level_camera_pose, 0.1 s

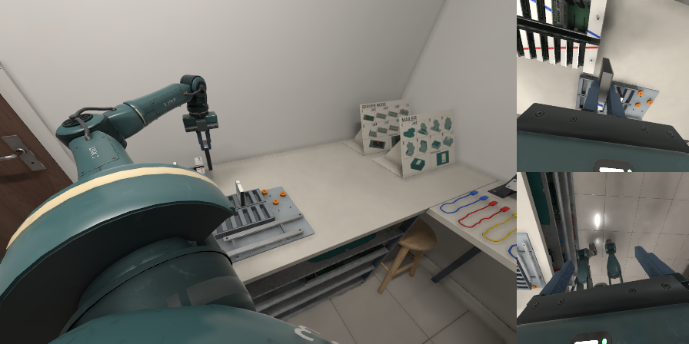R 370 226 29, 0 100 0, 59 0 -81, 110. L -201 308 590, 0 100 0, 93 0 36, 14. Base. Head 54 36. Camera 539, 0 59 81, 100 0 0
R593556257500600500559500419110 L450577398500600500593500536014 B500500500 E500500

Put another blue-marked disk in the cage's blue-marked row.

L438577405500600500593500536000 E499500
